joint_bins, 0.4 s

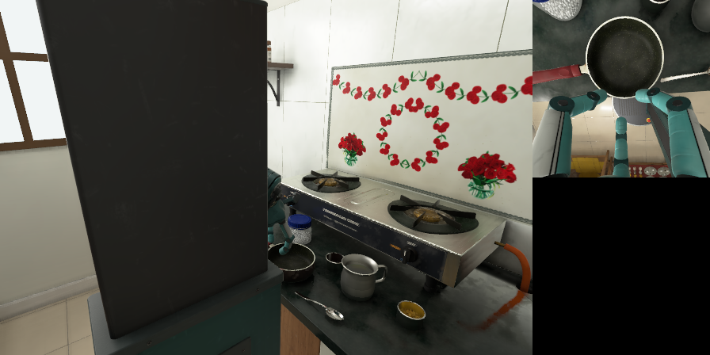R joints 105 3 144 46 -112 141, 95 -294 100, 6 -16 -99, -81 57 -14, 50, tips 0 -33 152, 29 17 152, -29 17 153. Torso joints 623. Base. Camera -434 101 503, 78 -56 -30, -58 -81 0

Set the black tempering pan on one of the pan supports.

131 126 129 130 128 127 88 128 128 128 128 128 128 128 128 128 128 128 128 128
